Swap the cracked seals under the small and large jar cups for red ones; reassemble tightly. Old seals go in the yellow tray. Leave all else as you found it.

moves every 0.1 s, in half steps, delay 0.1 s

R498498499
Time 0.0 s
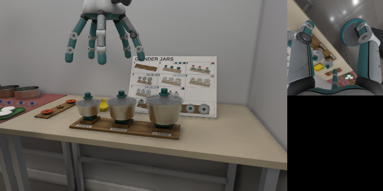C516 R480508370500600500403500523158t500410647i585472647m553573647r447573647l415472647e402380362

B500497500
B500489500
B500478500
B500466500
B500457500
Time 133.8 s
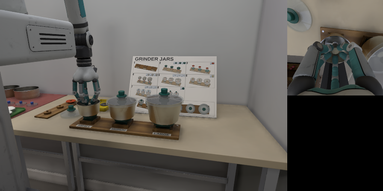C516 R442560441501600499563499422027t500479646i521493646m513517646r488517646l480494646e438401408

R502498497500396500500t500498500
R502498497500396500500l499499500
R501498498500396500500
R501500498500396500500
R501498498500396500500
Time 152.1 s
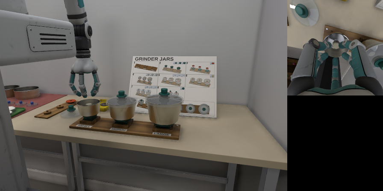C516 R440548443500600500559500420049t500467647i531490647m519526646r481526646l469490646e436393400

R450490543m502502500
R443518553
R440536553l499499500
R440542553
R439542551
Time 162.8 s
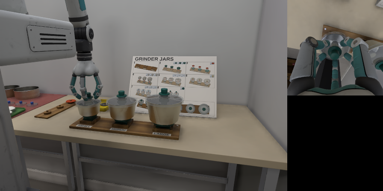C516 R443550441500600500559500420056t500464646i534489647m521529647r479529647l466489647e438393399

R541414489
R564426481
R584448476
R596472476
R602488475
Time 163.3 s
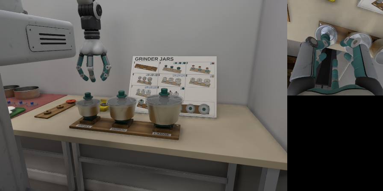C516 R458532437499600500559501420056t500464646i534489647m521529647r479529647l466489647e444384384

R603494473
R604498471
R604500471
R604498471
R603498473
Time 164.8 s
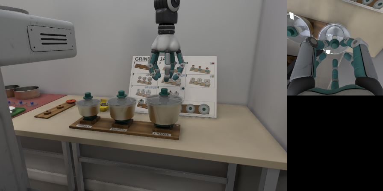C516 R523530422500600500559500420056t500464646i534489647m521529647r479529647l466489647e472391379

hold
R499498497
hold
R497498498
hold
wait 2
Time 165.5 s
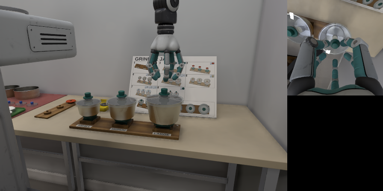C516 R522530422500600500559500420056t500464646i534489647m521529647r479529647l466489647e472391378

R500514496
R499532493
R498548495
R497554496
R499550497
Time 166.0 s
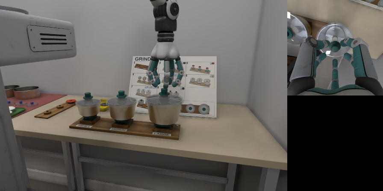C516 R522540421500600500559500420056t500464646i534489647m521529647r479529647l466489647e476396382

R499540497
R499528497
R499520497
R498510499
R498502499
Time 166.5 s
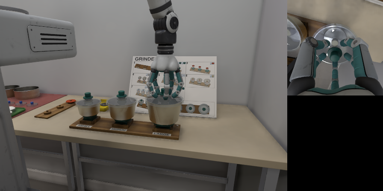C516 R522548421500600500559500420056t500464646i534489647m521529647r479529647l466489647e480400385

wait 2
Rt500503500i496501500m498497500r502497500l503501500
Rt500504500i495502500m497496500r503496500l505502500
Rt500504500i494502500m497496500r503496500
Rt500504501i494502500m497496500r503495500l505502500
Rt500504500i494502499m497496500r503495500l505502500
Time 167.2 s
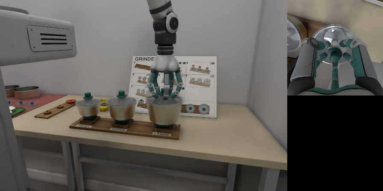C516 R522548421500600500559500420047t500468646i531490647m519525647r481525647l470490647e480400385

Rt500505500i493502499m497496500r503495500l505502500
Rt500506500i493503499m497495500r504496500l505502500
Ri494503499m496495499r504495499l500500499
Rt500500499i499501499m499500499r502497499l499500499
Rt500510495i486505493m491488493r509487493l515505493
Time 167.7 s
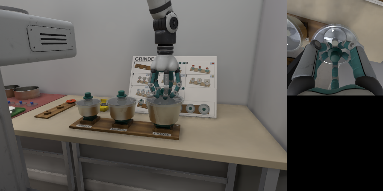C516 R522548421500600500559500420038t500473647i526491647m516522647r484522648l473491647e480400385

Rt500520489i474509484m483477484r517477483l529510484
Rt500527484i465512475m478470475r522470474l536512476
Ri466511476m479471476r521471476l534511477
Rl534510477
Rt500525485i467511477m480471477
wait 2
R499496497
R499494497
R498492499
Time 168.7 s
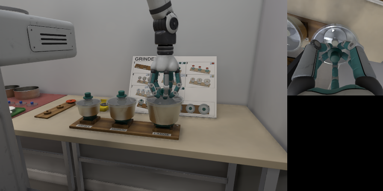C516 R522548421500600500559500420034t500475646i524492646m515520646r486520646l475493646e480400385

R498492499
R498492499
R499490497
R499486497
R499484497
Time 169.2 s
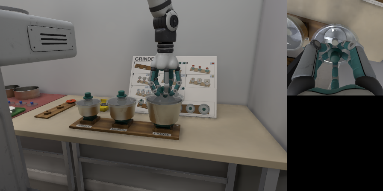C516 R522545421500600500559500420034t500475646i524491646m515520646r486520646l476493646e479398384

R498482499
R498482499
R498486499
R499490497
hold
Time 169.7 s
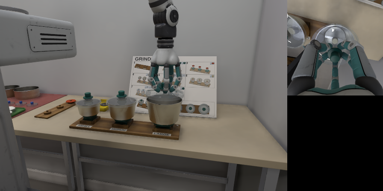C516 R522542421500600500559500420034t500475646i524491646m515520646r486520646l476493646e477396383

hold
hold
R514496492
R534494485
R559490476
R579488469
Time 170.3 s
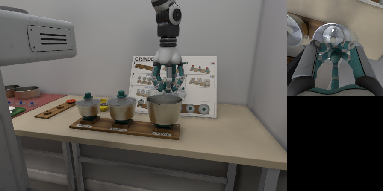C516 R528541419500600500559500420034t500475646i524491646m515520646r486520646l476493646e480398381

R590488463
R593488461
R595488462
R595486462
R595486462
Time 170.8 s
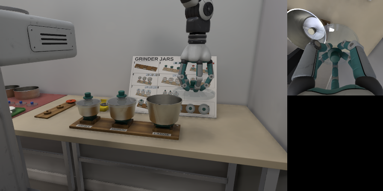C516 R553538410499600500559501420034t500475646i524491646m515520646r486520646l476493646e491404375

R593488461
R593496461
R591506461
R583528466
R571552471
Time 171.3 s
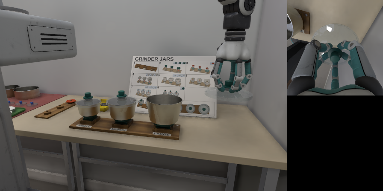C516 R579538400499600500559501420034t500475646i524491646m515520646r486520646l476493646e504418371

R551574478
R531588485
R513598493
R502600497
R498592499
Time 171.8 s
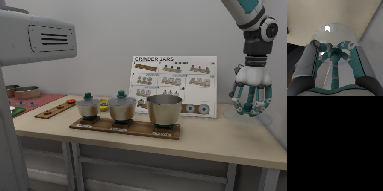C516 R590562396499600500559501420034t500475646i524491646m515520646r486520646l476493646e513440371

R498580499
R497558501
R496534500
R498518499
R497512498
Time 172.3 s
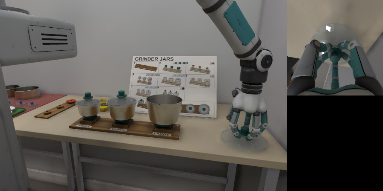C516 R590579396499600500559500420034t500475646i524491646m515520646r486520646l476493646e515452371

R498504499i467512477m479471476r520471476
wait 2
Rt500519490i474509484m483477484r516477484l527508484
Rt500507497i490503496m494492496r506491496l510503496
Rt500499500i500500501m500500501r500500501l500500501
Ri501500500m500501500r500501500l499500500
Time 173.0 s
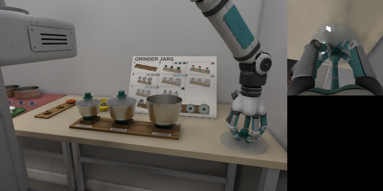C516 R590580396500600500559500420036t500473646i525491647m515521647r485521647l474492646e515453371

Rt500500499m500500499r500501499
Rt500500499i500500499m500500499r500500499l500500499
Rt500498499i502499499m501502499r499502499l498499499
Rt500493500i507498500m504506500r495506500l494498500
Rt500493501i508498500m505507500r494507500l493497500
Rt500496501m505507501l495498501
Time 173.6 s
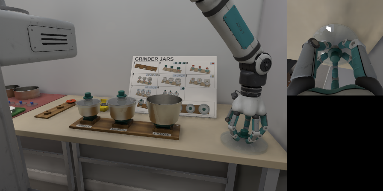C516 R590580396500600500559500420049t500467646i530490646m518526646r481526646l469491646e515453371

Ri505499501m504505501r498503501
R498496499i502500500r500500501
Ri500500501r501499500
R498496499i499501500m500499500
Rm499498500l501500500
Rm498498500
Ri499500500
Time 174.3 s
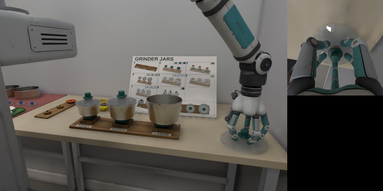C516 R590580396500600500559500420054t500466646i534489646m521529647r480528646l467490647e515453371

Rm499499500
hold
hold
R496496500
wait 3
R498480499500502500500l501500500
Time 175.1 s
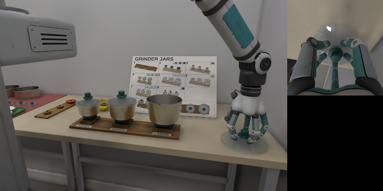C516 R590580396500600500559500420053t500466646i533489647m520528647r480528646l468490647e515452372

R498458499500504500500t500506498i492503497m495493497r505493497l509503497
R498430499500508500500t500501500i499500500m499499500r501499500l501500500
R497408498500510500500t500503499i495502499m497496499r503496499l505502499
R488396500500512500500t500510496i486504494m492488494r508489494l514504494
R476396505500516500500t500501500i499500500m499499500r500499500l501500500
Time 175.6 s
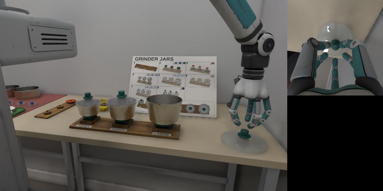C516 R589560396500600500553500415040t500471645i526492645m516522645r484522644l475492645e512436371

R457406515500526500500t500497502i504499502m503504502r497504502l495498502
R436422524500536500500i509497504
R419446530502548501500
R407468535501556503500
R401486536499556502500
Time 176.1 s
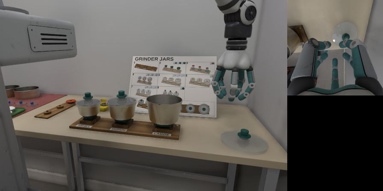C516 R571542403500600501518501402048t500468647i530490646m519526647r481526646l470490647e500413373

R399498537500552500500
R397504536500550500500
R397504536499550502500
R399502537501548503500
R400502535502548501500
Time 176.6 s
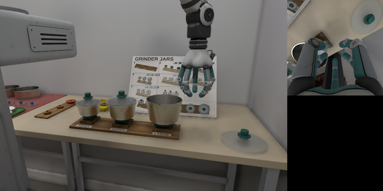C516 R544543414500600500471500404048t500468647i530490647m519526647r481526646l470490647e487403379

R402504535500548500500
R411504532500544500500
R431502525502534501500
R453500515502524501500
R476500505
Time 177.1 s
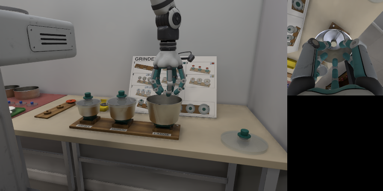C516 R523544421501600500439501421048t500468647i530490647m519526647r481526646l470490647e478398383

hold
hold
hold
hold
R501508498499502502500t500502500i498501500m499499500r501499500l502501500
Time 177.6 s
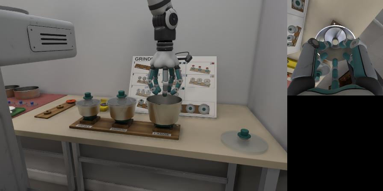C516 R522545421500600501438501421048t500468647i530490647m519526647r481526646l470490647e478398384

R501520498t500506500i495502500m497496500r503497500l505502500
R501526498
R499528497t500505500i495501500m497496500r503497500l505502500
R499530497i497501500m498497500r502496500l503501500
R498534499t500506498i493502497m496494497r504494498l508502497
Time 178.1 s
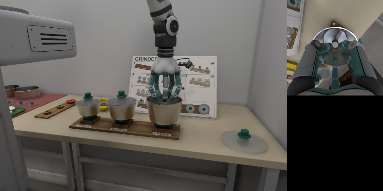C516 R522552421499600500437500422037t500475647i525492647m516522647r484522646l476492647e482403386

R498534499t500501500i499500500m499498500r501498500l501500500
R498534499t500499500
R499530497
R499526497
R498520499
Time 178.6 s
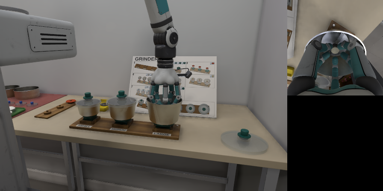C516 R522561421499600500437500422034t500475647i523492646m515520647r485520646l477492647e486409390

R498514499
hold
R500502500
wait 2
R501500498t500501500i499501500m499499500r501499500l502501500
R501502498t500505500i496502500m497496500r502497500l505502500
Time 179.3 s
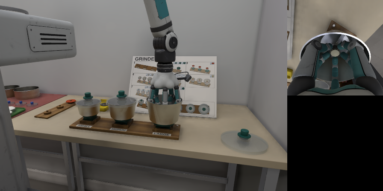C516 R522563421500600500437500422033t500475646i524492647m515520647r485520646l477492647e486410390

hold
R498500499498494499500t500505500i495501500m497496500r503496500l505502500
R498498499498468499500t500505500i495501500m497496500r503496500l501500500
R498498499500440500500t500499500i495501500m500499500r500501500
R499498497500416500500t500505497i493502496m495493495r505494496l509503495
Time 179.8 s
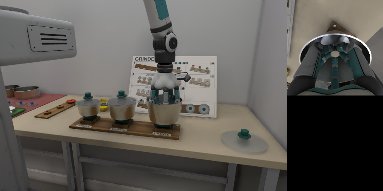C516 R522564421500600499451500413025t500481647i519494647m512517648r487517647l481493647e486411391

R499500497500402500500t500515491i480506487m487481486r513482487l523508486
R498498499500398500500t500525485i469510476m480472476r520473477l534512475
R499496497500398500500t500526483i467511473m479471473r521471474l536514472
R499496497500396500500l535514472
R499496497500396500500i467509474m480471474l534514472
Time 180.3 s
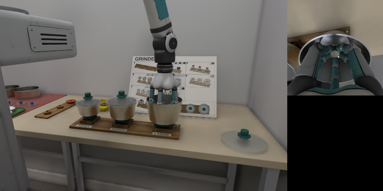C516 R522564421500600500540499408021t500482646i517495646m510515646r489516646l483493646e486411391

R499496497500396500500
R499496497500396500500
R499496497500396500500
R501496498500396500500
R501496498500396500500
